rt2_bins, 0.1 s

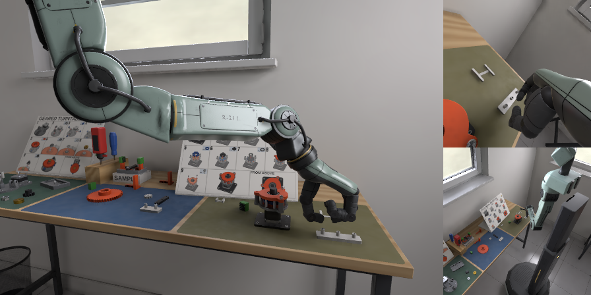R 454 -370 823, 0 0 -100, 41 -91 0, 6, tips 22 39 128, 24 75 131, 8 52 89, -13 48 80. Base. Camera -147 -390 1096, 89 42 -17, 43 -90 -1

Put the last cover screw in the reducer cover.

0 131 130 126 128 128 140 242 128 128 128 128 128 128 128 128 128 128 128 128 128 128 128
